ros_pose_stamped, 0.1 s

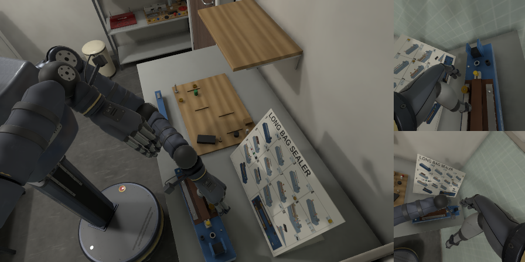R 440 29 438, 0 0 -100, 100 0 0, 96, tips 15 -12 123, 21 106 124, 4 106 125, -13 107 122, -28 104 102. L 626 29 109, 0 0 -100, -92 38 0, 79, tips 16 1 124, 24 -92 125, 6 -93 125, -10 -40 66, -21 -39 59. Camera 728 -245 931, -24 55 -80, 95 30 -8
right_pose: {position: {x: 0.4401, y: 0.0290, z: 0.4385}, orientation: {x: -0.707, y: -0.707, z: 0.000, w: 0.000}}
right_gripper: {position: 0.0960}
right_thumb: {thumb_x: 0.0149, thumb_y: -0.0120, thumb_z: 0.1231}
right_index: {index_x: 0.0211, index_y: 0.1056, index_z: 0.1242}
right_middle: {middle_x: 0.0039, middle_y: 0.1063, middle_z: 0.1253}
right_ring: {ring_x: -0.0125, ring_y: 0.1067, ring_z: 0.1216}
right_little: {little_x: -0.0281, little_y: 0.1043, little_z: 0.1022}
left_pose: {position: {x: 0.6265, y: 0.0291, z: 0.1092}, orientation: {x: -0.557, y: 0.831, z: -0.001, w: 0.000}}
left_gripper: {position: 0.0786}
left_thumb: {thumb_x: 0.0156, thumb_y: 0.0013, thumb_z: 0.1245}
left_index: {index_x: 0.0237, index_y: -0.0916, index_z: 0.1251}
left_middle: {middle_x: 0.0059, middle_y: -0.0932, middle_z: 0.1252}
left_ring: {ring_x: -0.0098, ring_y: -0.0401, ring_z: 0.0660}
left_little: {little_x: -0.0211, little_y: -0.0389, little_z: 0.0595}

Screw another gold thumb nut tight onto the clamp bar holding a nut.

right_pose: {position: {x: 0.4401, y: 0.0291, z: 0.4386}, orientation: {x: -0.707, y: -0.707, z: 0.000, w: 0.000}}
left_pose: {position: {x: 0.6262, y: 0.0291, z: 0.1082}, orientation: {x: -0.557, y: 0.831, z: 0.000, w: 0.000}}
left_gripper: {position: 0.0570}
left_thumb: {thumb_x: 0.0146, thumb_y: -0.0104, thumb_z: 0.1245}
left_index: {index_x: 0.0237, index_y: -0.0787, index_z: 0.1252}
left_middle: {middle_x: 0.0059, middle_y: -0.0810, middle_z: 0.1253}
left_ring: {ring_x: -0.0098, ring_y: -0.0402, ring_z: 0.0656}
left_little: {little_x: -0.0209, little_y: -0.0389, little_z: 0.0591}
